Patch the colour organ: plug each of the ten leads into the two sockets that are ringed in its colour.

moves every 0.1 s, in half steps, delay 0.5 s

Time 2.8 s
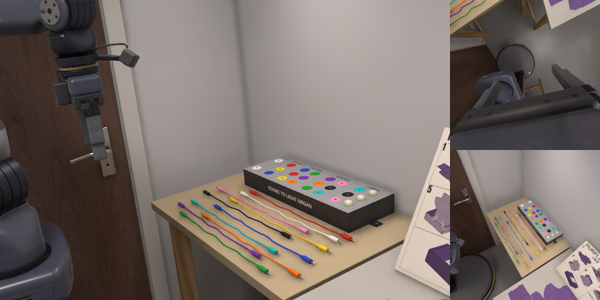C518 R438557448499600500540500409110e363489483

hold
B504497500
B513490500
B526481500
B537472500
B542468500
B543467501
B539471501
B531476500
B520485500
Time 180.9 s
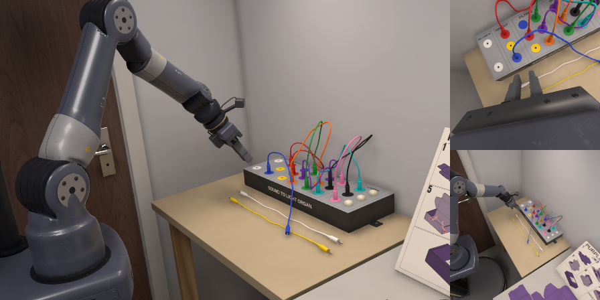C518 R504610571550586510537490408019e438505514

R528524428466468532500
R530524429466468532500
R531528430466466532500
R535528433467466530500
R535530435467468530500
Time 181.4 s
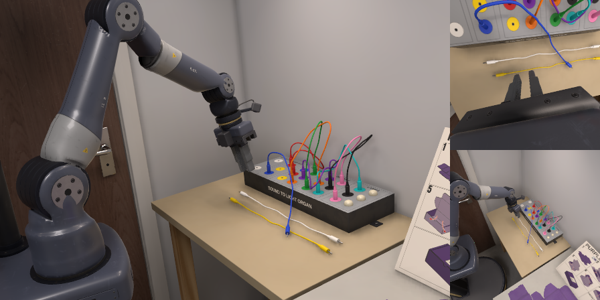C518 R504612550521597492568480430019e443504507

R535532435467468530500
R535536438470470527500
R535538441476476519500
R529540449484484513500
R521536465
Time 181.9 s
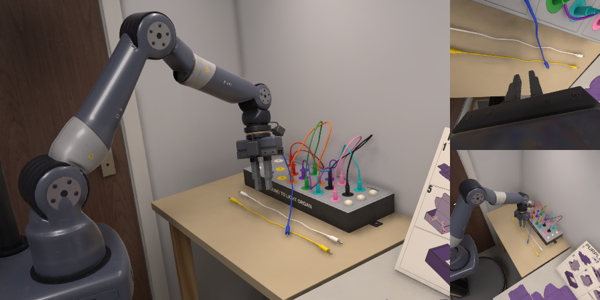C518 R513619532498593464591487460019e458515510

R512526479497498500500
R505512491
hold
hold
R498498499
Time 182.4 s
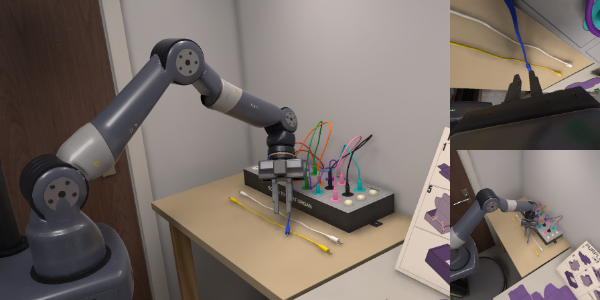C518 R522630517490582444598500482019e471530513

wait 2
R499500489500500500497
R498504480
R497512479
R497518487
R498516493
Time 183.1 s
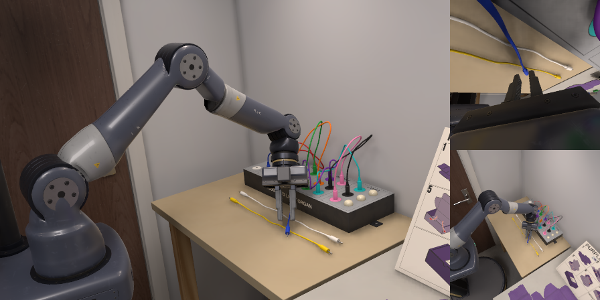C518 R523632515490582443598500483019e473533513

R498510496
hold
hold
R500498497500498500484
hold
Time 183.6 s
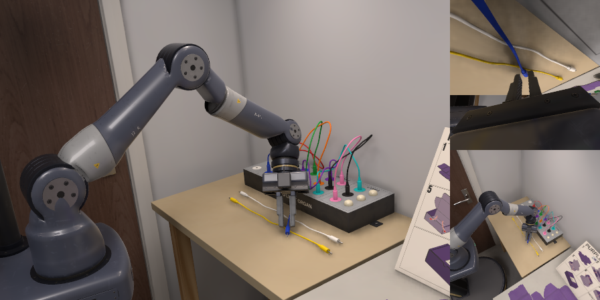C518 R523635512490582443598500483016e474533512

hold
hold
hold
hold
R498478509501502498500
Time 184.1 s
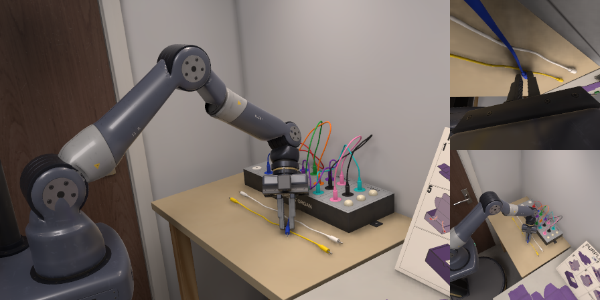C518 R523636512491582443599500483010e474533512

R498456522503504497500
R496450533506512489500
R497456542511520480500
R498462547514528473500
R497462551517536467500
R497466551518538466500
R498468556519540464500
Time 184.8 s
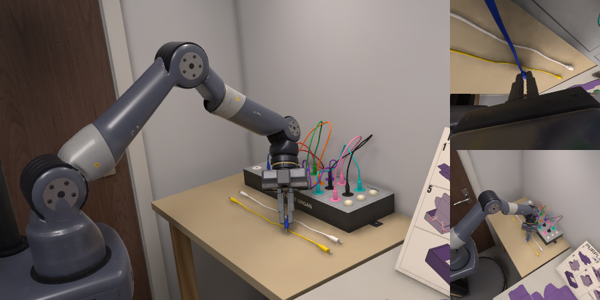C518 R523632514491582444598499482009e473531512

R498470556519540464500
R498472556519538464500
R500474557519538464500
R501474558519538464500
R503474557516538464500
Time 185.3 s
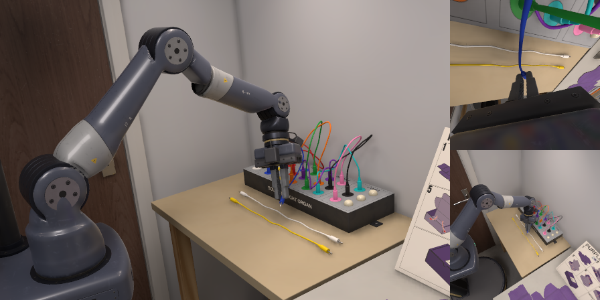C518 R522622527500590457586478455009e465523512

R503476557516538464500
R504478558519538464500
R506478559520538462500
R507478558519538464500
R508480556518538466500
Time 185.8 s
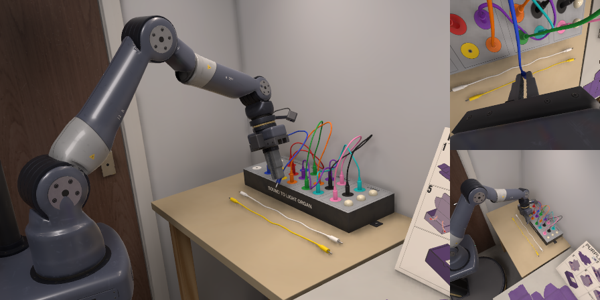C518 R523614544518594470553465423009e457517514

R513482557519538464500
R517486558518538463500
R524490556518538463500
R531494551518538466500
R539502540515532469500
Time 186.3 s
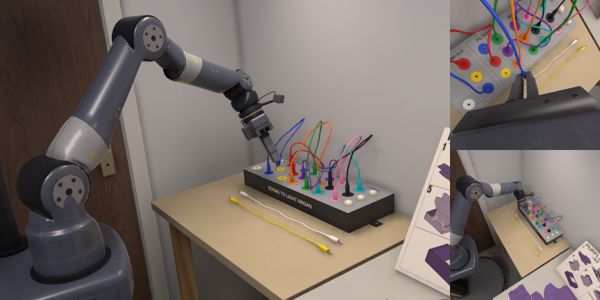C518 R524608560540588474509469406009e451517520

R547512528513526475500
R551526513508516484500
R550536499504506493500
R536538494
R522534492501500498500
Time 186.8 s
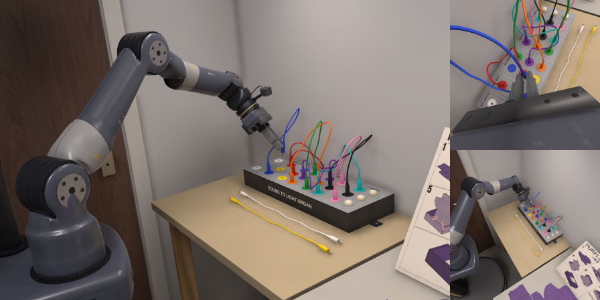C518 R530605576558576470466489407009e451527531

R511520493
hold
hold
hold
hold
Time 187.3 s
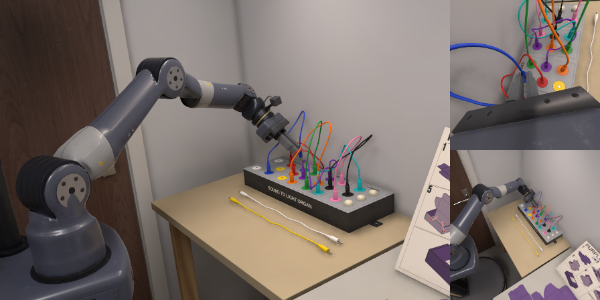C518 R543613580563570466453500412009e458542537

R500506500498500499500
R500514500
R500516500
R500512497500500500500
R500512497
R498516499
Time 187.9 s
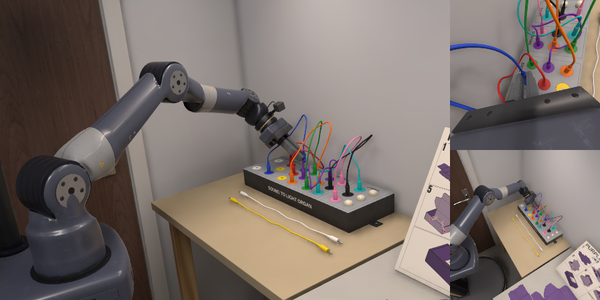C518 R544616580564569466453500412009e459544537

R498522499
R500528497
R500528497
R500530497
R500526497
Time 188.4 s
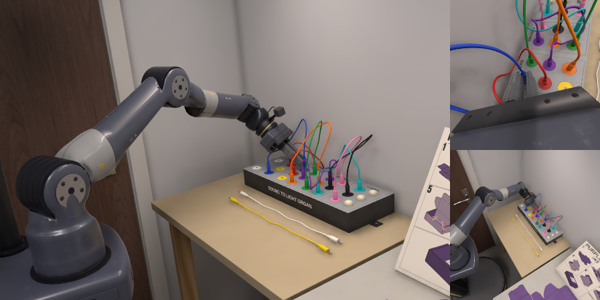C518 R545620580564569465453499412009e459547538

R500522497
R500516497
R500508497
R500502497
R500498497
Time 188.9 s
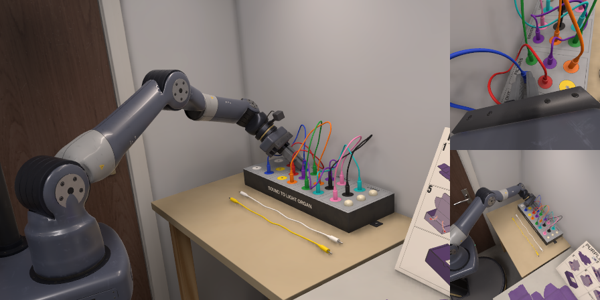C518 R544622580565567465453500412009e459549539

R500496497
hold
hold
R500496497500500500510
hold
hold
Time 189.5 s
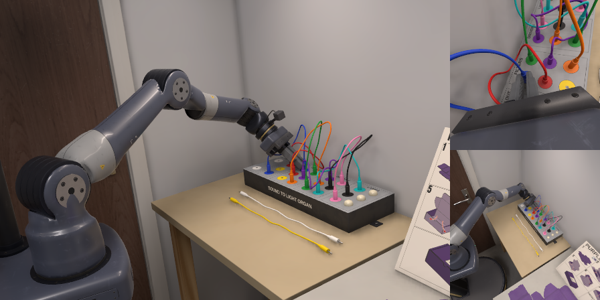C518 R544622580564568465453500412009e459549539

hold
R490488502
R476468511
R457444521
R442424527
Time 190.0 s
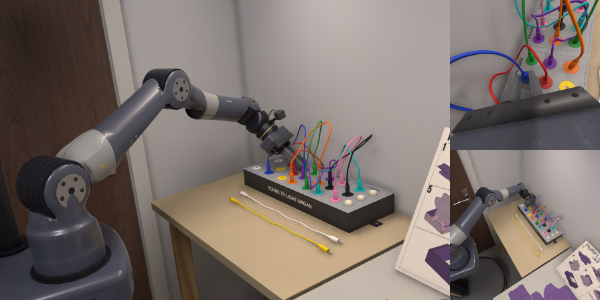C518 R545622580564569465453499412019e459549539

R435422529
R440430526
R451442509496496505500
R460452485491490508500
R470466460485482516500
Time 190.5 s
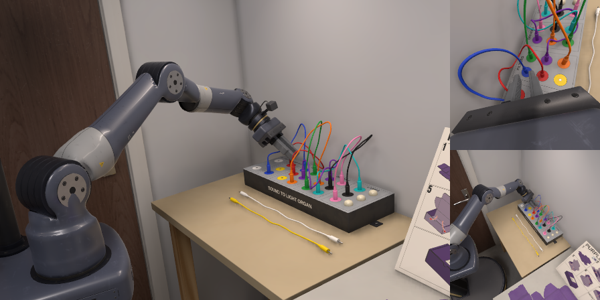C518 R538613584564569466453499412019e456544539

R483484442477474525500
R495498431473468530500
R500506428470466530500
R503508430470466530500
R504510429469466531500
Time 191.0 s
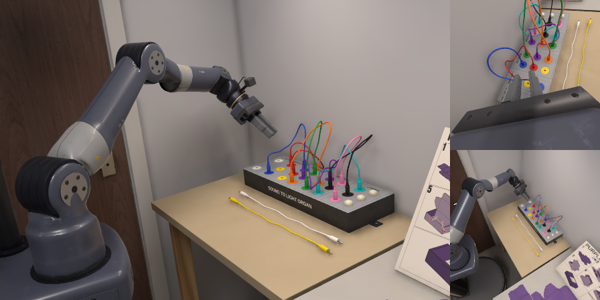C518 R524597586563570466458493409019e447532538

R506510430470466530500
R506512430470464530500
R509514430470464530500
R510516431472466531500
R510514431469466531500
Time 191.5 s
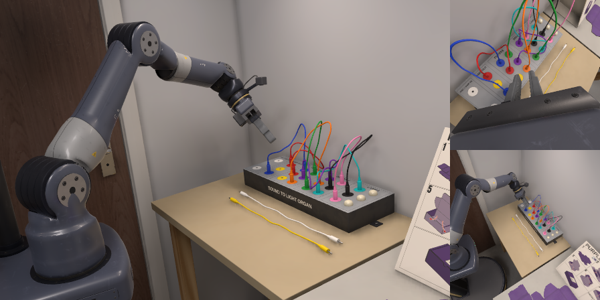C518 R523598568553577464494461408019e447520527

R510514431469464531500
R510516431470464530500
R510516434470466530500
R510518434469466531500
R512520435470466530500
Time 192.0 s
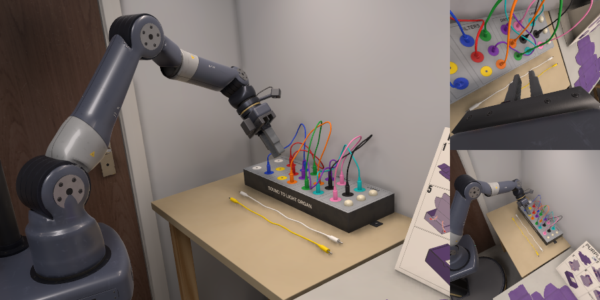C518 R526602549543580458536442427019e450515519

R512520432470464530500
R512520435470464530500
R511522436470466530500
R511524436470466530500
R511524439470466530500
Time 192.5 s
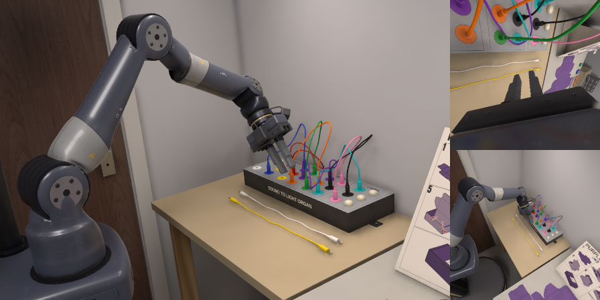C518 R529607531535578448573443463019e455516515

R511528439470464530500
R513532440470464530500
R511534442470466530500
R510536446474470525500
R509540451481476520500
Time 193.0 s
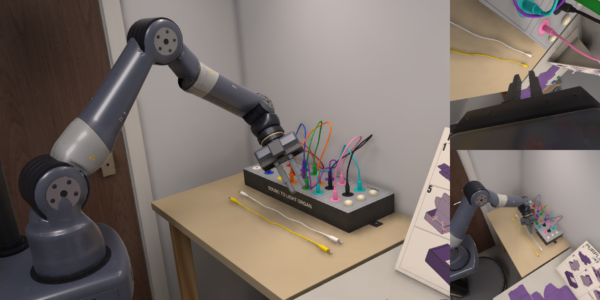C518 R533614514532572438593463505019e461518511

R507544459487484513500
R503544474
R500532484499498502500
R499514494
hold
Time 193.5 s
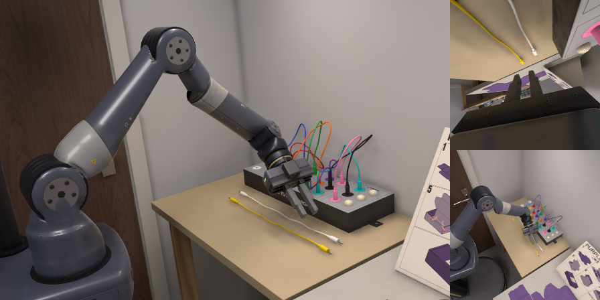C518 R536623499534563430592494540019e467523510

hold
hold
hold
R510506475498500499497
R522514454498500499497
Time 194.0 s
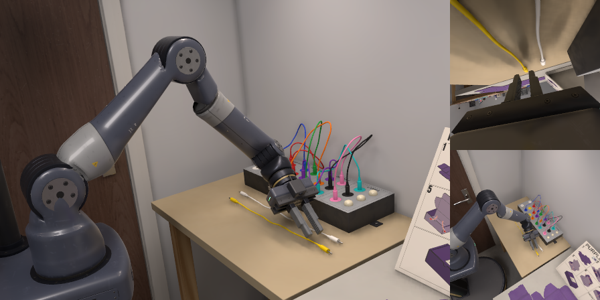C518 R537632494535562429589500545019e472529509

R519520461
R507520482
R499516494
R498512499
R498506499
R498504499500500500484
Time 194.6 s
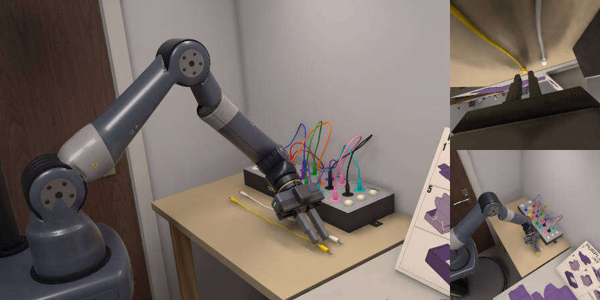C518 R540634488535561429590500544016e475530507

hold
hold
hold
hold
hold
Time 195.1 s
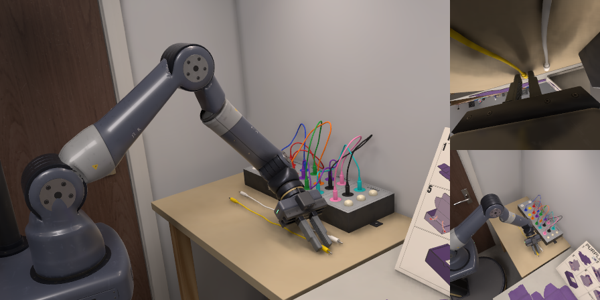C518 R541637487535561429590500545016e477533506

R497482510503500500500
R494460523507502501500
R491446539516506500500
R488450552527512499500
R486456561540518499500
R485462563547520500500
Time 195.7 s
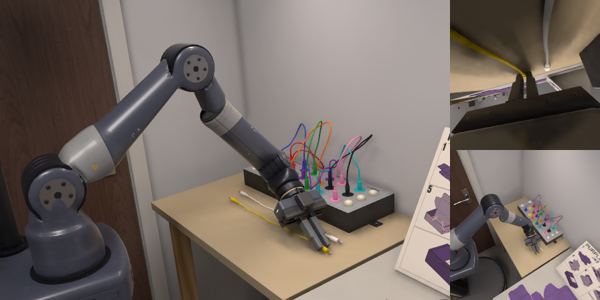C518 R541637487535561429590500544008e477533507

R484466564550522499500
R484468567552524499500
R485472568551524501500
R485474568552522499500
R486474571552522499500
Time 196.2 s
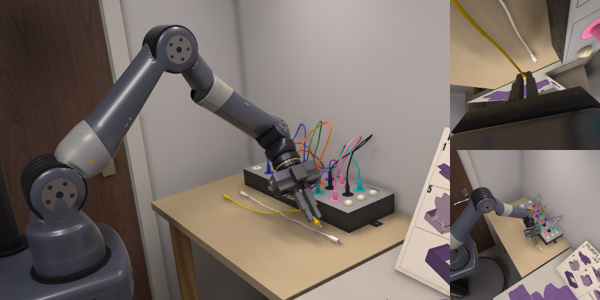C518 R538625500529576442594490534008e469522506

R484474570552524499500
R486476571551524501500
R484478573551522501500
R484480573552522499500
R484482573552522499500
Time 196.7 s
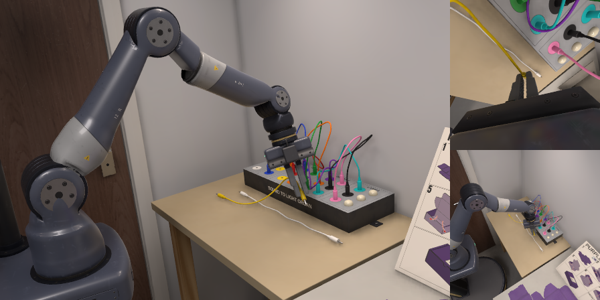C518 R534617519521595479598480505008e462513500

R486484574552522499500
R486486577550522499500
R486490577544520500500
R488496575537516499500
R493510569524510499500
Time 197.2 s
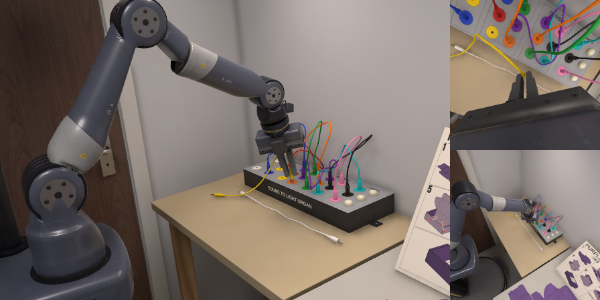C518 R530611540521595522595484474008e456507496

R493524562
R497536542504502501500
R499538517
R499522504
R498506499
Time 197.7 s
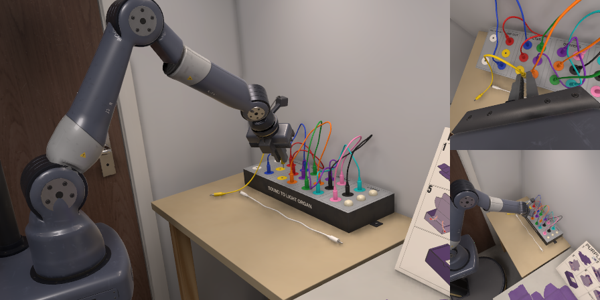C518 R527609561529580552589498454008e455506498

hold
hold
hold
hold
hold
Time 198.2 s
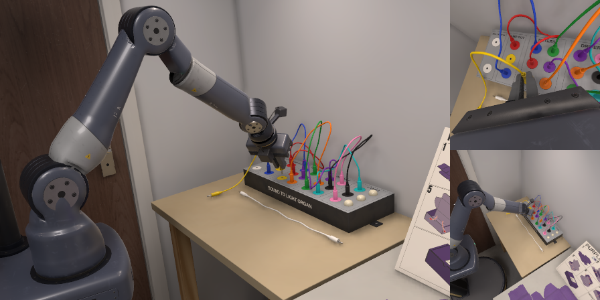C518 R527616569529579555588500453008e459512504

hold
hold
hold
hold
R498504499499500502500
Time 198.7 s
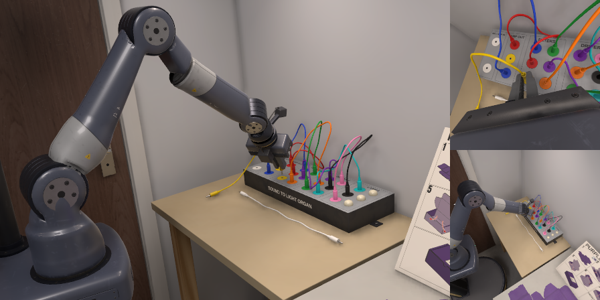C518 R527617569529579555588500453008e459512504

R498510499496500502500
R498514499496500502500
R498514496499500502500
R498514496
R498522496
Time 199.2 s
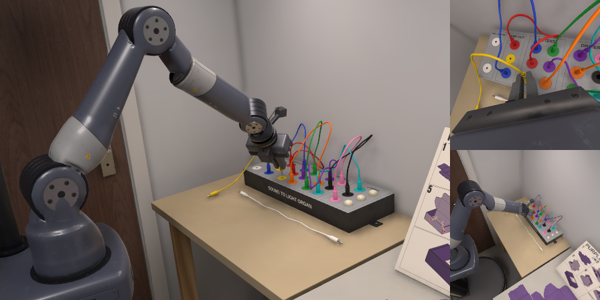C518 R527617569529579554588500453008e459512504

R498532496
R498542496
R497548495
R497544495
hold
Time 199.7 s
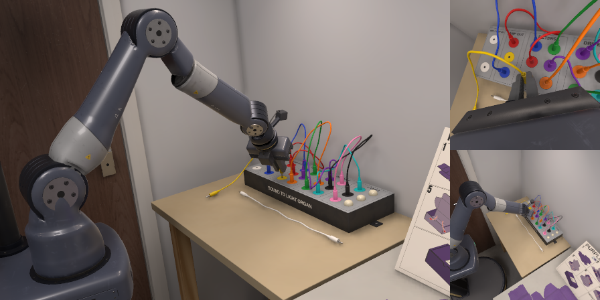C518 R527619569528579554588501453008e460513505

hold
R495528493
R495520493
R495512493
R495506493
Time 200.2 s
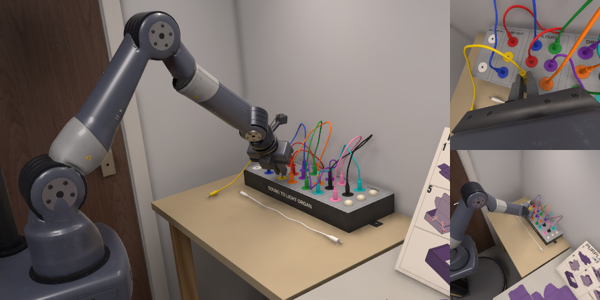C518 R527621569529578555588500453009e461515506

hold
hold
hold
hold
R497498497
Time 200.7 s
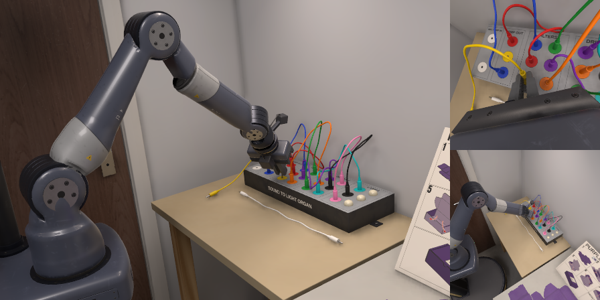C518 R527621569529579554588500453009e461515506

R497496497
R497486497
R497476497
R497472497
R500474497
R498484499
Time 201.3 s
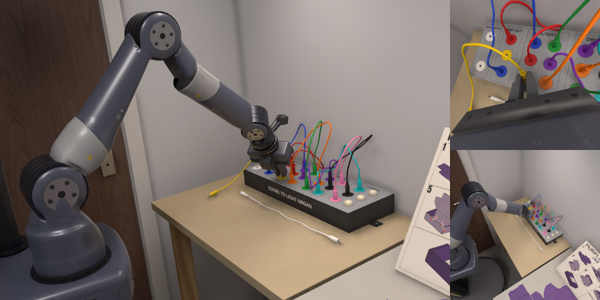C518 R527622569528580553588500453009e461515506

hold
R500498500
hold
R500498497
hold
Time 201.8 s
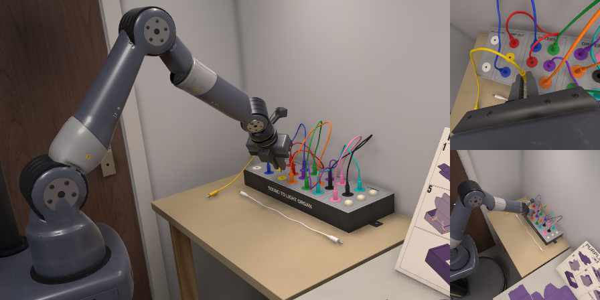C518 R526617568528580553588501453009e459512504

hold
R498498499
R498500499503500500500
R497506500509498495500
R497512497516498487500
R498516496516500487500
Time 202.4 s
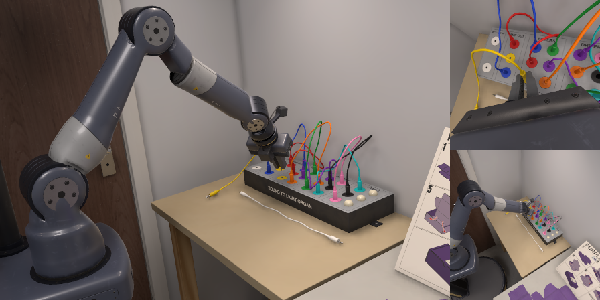C518 R527617569528580553588501453009e459512504

R499516494
R500512497
R500510500
R498512499
R498512499
R498512499
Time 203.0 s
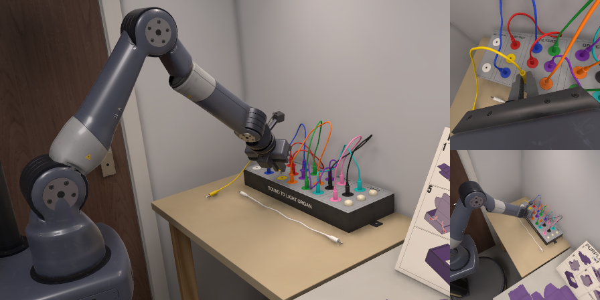C518 R526619569532573560588499453009e460513504

hold
hold
hold
R498500499500500500500
hold
